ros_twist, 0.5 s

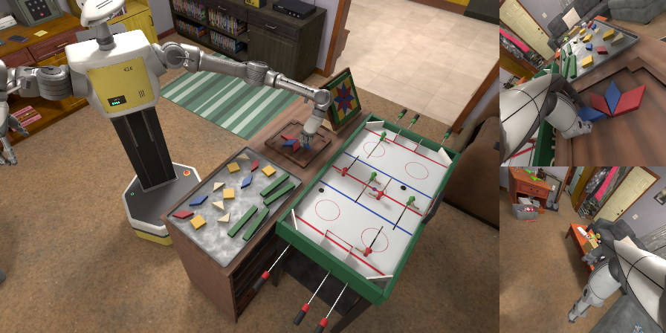R 376 -367 437, -1 0 -100, 91 -42 0, 104, tips 9 -10 133, 25 112 135, 7 113 135, -11 113 131. L 499 709 57, 1 -1 -100, -50 87 -1, 18, tips 15 -26 134, 17 -73 136, 7 -48 70, -11 -46 62. Base. Camera 1293 -21 1129, -56 30 -77, 46 89 0

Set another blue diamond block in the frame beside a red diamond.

right_twist: {linear: {x: 0.001, y: 0.000, z: 0.000}, angular: {x: 0.00, y: 0.00, z: 0.00}}
right_gripper: {position: 0.104}
right_thumb: {thumb_x: 0.000, thumb_y: 0.000, thumb_z: 0.000}
right_index: {index_x: 0.000, index_y: 0.000, index_z: 0.000}
right_middle: {middle_x: 0.000, middle_y: 0.000, middle_z: 0.000}
right_ring: {ring_x: 0.000, ring_y: 0.000, ring_z: 0.000}
left_twist: {linear: {x: 0.001, y: 0.000, z: -0.033}, angular: {x: -0.03, y: -0.01, z: -0.07}}
left_gripper: {position: 0.003}
left_thumb: {thumb_x: 0.000, thumb_y: 0.000, thumb_z: 0.000}
left_index: {index_x: 0.000, index_y: 0.000, index_z: 0.000}
left_middle: {middle_x: 0.000, middle_y: 0.000, middle_z: 0.000}
left_ring: {ring_x: 0.000, ring_y: 0.000, ring_z: 0.000}
cmd_vel: {linear: {x: 0.000, y: 0.000}, angular: {z: 0.000}}
